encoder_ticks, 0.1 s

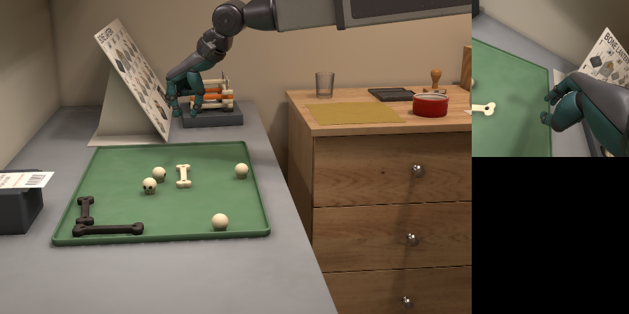R joints -6 82 98 -4 -46 7, 727 78 108, -1 0 -100, 100 2 -1, 22, tips 15 29 122, 23 66 123, 6 66 123, -9 31 78, -18 32 70. Torso joints 709. Base. Camera 110 1231 431, 38 -87 -31, -92 -39 -2
1980,2982,98,2004,1524,2127,22,15,29,122,23,66,123,6,66,123,-9,31,78,-18,32,70,709,0,0,2048

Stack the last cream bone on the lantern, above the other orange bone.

1933,2963,90,2067,1550,2033,22,15,29,122,23,66,123,6,66,123,-9,32,77,-18,32,71,709,0,0,2048
